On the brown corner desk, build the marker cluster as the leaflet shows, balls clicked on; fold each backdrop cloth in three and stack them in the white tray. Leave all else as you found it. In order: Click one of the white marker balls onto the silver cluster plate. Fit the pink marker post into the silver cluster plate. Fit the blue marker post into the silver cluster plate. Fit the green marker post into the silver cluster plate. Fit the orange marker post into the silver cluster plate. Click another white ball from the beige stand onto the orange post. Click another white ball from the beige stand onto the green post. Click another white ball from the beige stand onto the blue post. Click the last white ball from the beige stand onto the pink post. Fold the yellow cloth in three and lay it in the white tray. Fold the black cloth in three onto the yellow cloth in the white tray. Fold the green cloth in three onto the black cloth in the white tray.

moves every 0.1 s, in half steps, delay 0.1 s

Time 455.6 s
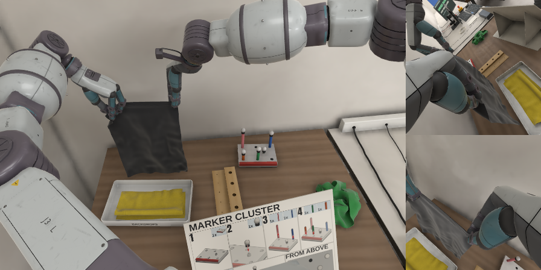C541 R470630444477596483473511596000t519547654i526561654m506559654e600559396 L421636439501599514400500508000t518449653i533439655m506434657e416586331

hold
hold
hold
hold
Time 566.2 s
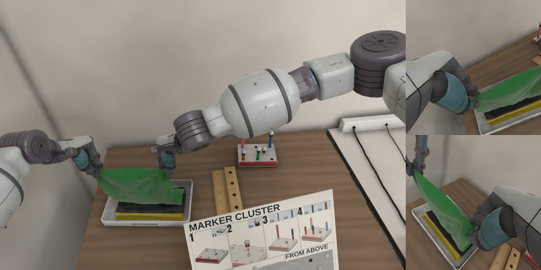C541 R464665398483598486460506591000t522551651i531569654m506567653e595582398 L411660399521598499496500400000t519451653i529437655m506440654e390596260

R502490536502500501500e506490501 L503490539
R502490536e506488501 L501488538
R502486536 L501484538
R502482536 L501482538
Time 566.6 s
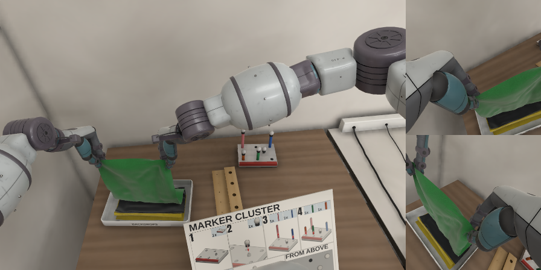C541 R465663407483598487460505592000t522551651i531569654m506567653e597581398 L412658409521598499496500400000t519451653i529437655m506440654e391598269

R502480536 L504480537
R502480536 L501480538
R502480536 L502482536
R502480536e503486499 L500482535
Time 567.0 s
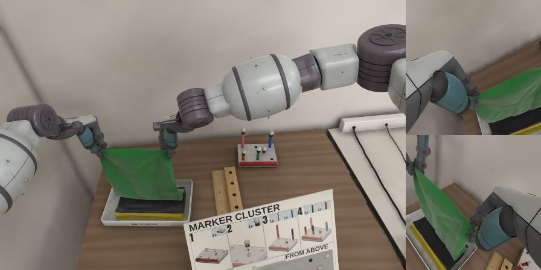C541 R465659415483598487460505591000t522551651i531569654m506567653e598579398 L412654417521598499496500400000t519451653i529437655m506440654e392599276

R502480536e503486499 L502480536
R502480536e503488499 L501478538
R501482533e502492501 L502482536
R500478535 L502478536
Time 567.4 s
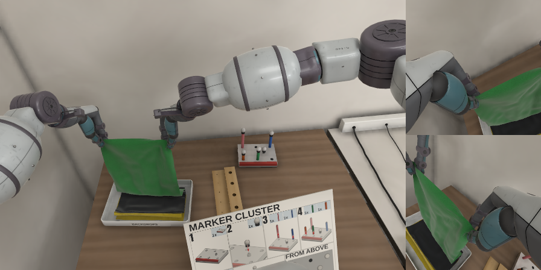C541 R465655422483598487460505591000t522551651i531569654m506567653e599577398 L412650424521598499496500400000t519451653i529437655m506440654e394599284

R501474533 L501474533
R502470532 L501470531e508488530
R503472530 L502472529e508486530
R503472530 L502470529
